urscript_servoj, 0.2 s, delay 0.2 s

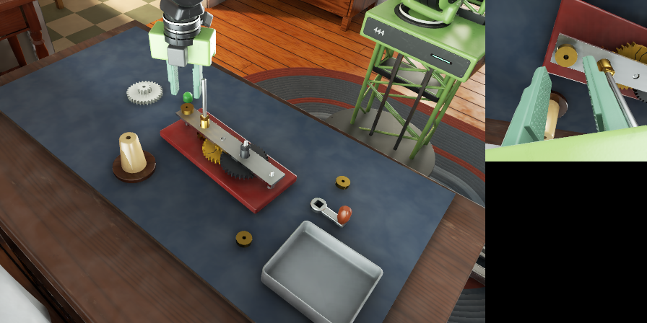R joints 7 42 93 0 45 -42, 905 -109 112, 0 0 -100, -57 82 0, 36. Torso joints 583. Camera 1302 413 606, -51 -46 -73, -71 71 5
servoj([0.1283, 0.7289, 1.6267, -0.0022, 0.7885, -0.7291])
rq_move(168)
set_torso([0.583])

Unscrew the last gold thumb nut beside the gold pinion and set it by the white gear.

servoj([0.1271, 0.7396, 1.6330, -0.0030, 0.7692, -0.7283])
